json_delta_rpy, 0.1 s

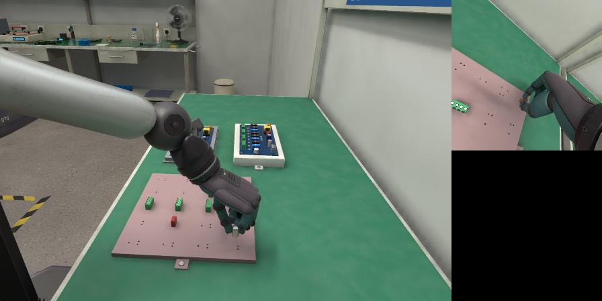R 649 -154 43, 0 0 -100, 100 -1 0, 1, tips 15 34 124, 16 57 126, 7 44 66, -10 41 58, -22 41 53. Base. Camera 646 -589 422, -4 89 -45, 100 6 2

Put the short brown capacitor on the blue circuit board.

{"arm": {"position": {"x": -6.5, "y": 21.2, "z": 1.8}, "grip": 0.00}}
